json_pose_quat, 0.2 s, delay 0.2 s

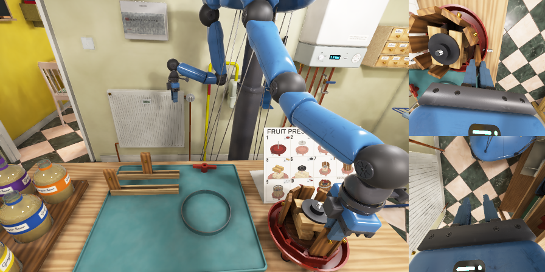R 285 -267 135, 0 0 -100, 0 100 0, 30. L 216 818 196, -12 -5 -99, 51 86 -10, 11. Base. Camera 624 925 617, -37 -76 -53, -91 41 5
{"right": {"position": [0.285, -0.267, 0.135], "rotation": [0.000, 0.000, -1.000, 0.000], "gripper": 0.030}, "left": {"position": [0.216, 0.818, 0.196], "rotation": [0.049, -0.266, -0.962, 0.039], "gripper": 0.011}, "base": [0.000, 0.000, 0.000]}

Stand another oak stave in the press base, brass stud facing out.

{"right": {"position": [0.284, -0.267, 0.135]}, "left": {"position": [0.215, 0.818, 0.194], "gripper": 0.000}}
